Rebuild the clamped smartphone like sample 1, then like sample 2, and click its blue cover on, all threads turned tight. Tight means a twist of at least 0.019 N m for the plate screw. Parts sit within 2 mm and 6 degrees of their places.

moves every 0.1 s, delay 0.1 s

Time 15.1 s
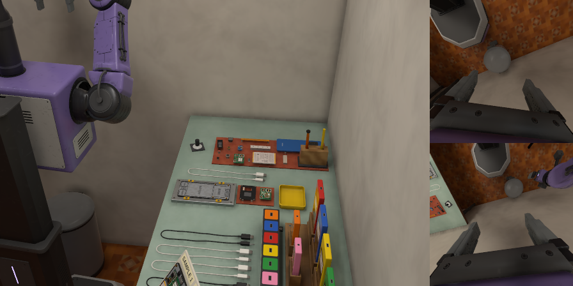C534 R375616615500600500402500521094e431590560 L314713615500600500425500566094e301584577

B506499441
B506499436
B507499431
R501499499 B507499427
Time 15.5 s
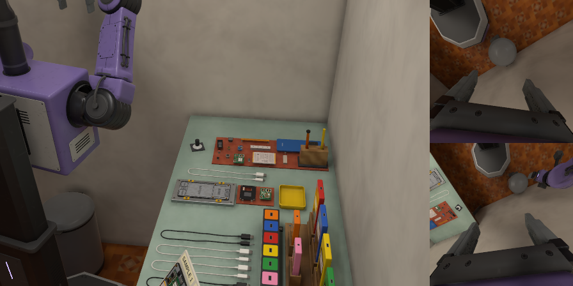C534 R392616615500600500407500537094e439590551 L333714624500600500437500577094e314585589

L501499499 B508499423
B508499420
B509499417
L501500500 B509499414
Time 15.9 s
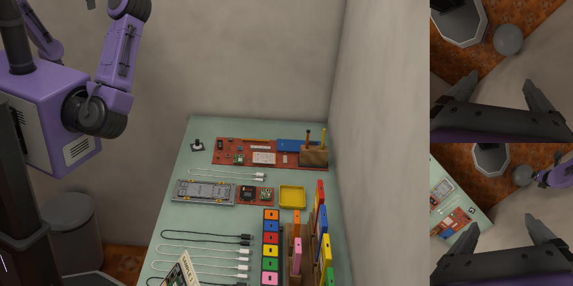C534 R415616610500600500417500556094e447590538 L359713632500600500454500589094e333584602

B509499412
B509499410
B509499409
R500500499 B509498407
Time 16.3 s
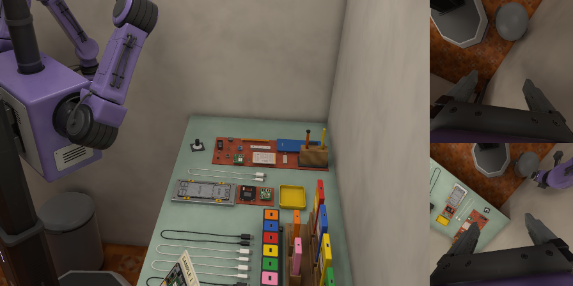C534 R439616599500600500433500574094e453590521 L390714634500600500477500597094e358585611

B509498406
B509498407
B509498408
B509498409
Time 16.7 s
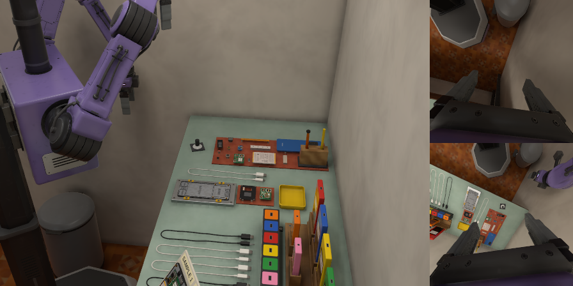C534 R461616581500600500454500589094e454590502 L423714627500600500503500600094e386585614

B509498409
B509498411
B508498413
B508498417
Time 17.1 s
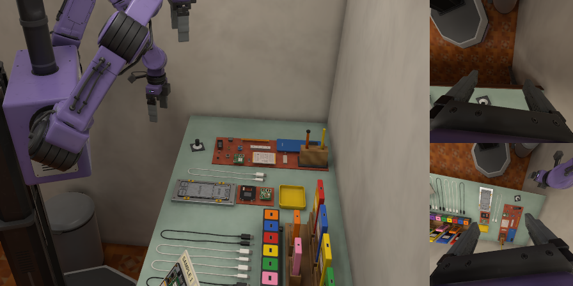C534 R478616558500600500478500598094e451590484 L452714613500600500528500596094e413585609

B507498419
B507498422
B507498426
B507498430
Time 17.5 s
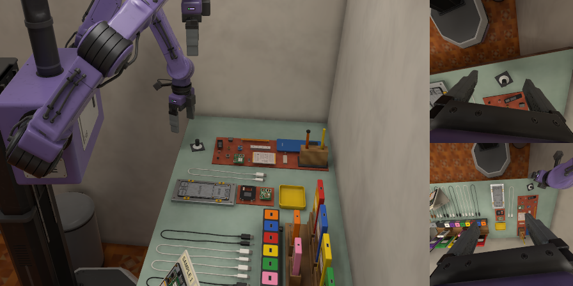C534 R487616535500600500501500600094e444590469 L474713594500600500549500587094e435585599

B506498435
B505498439
B505498443
L499499501 B505498448
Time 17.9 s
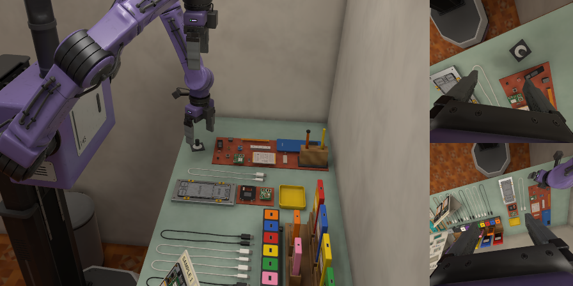C534 R491616515500600500519500598094e436590458 L489714575500600500565500576094e451585588

B504498455
R500500501 B503498461
L499500501 B503498466
B502498471
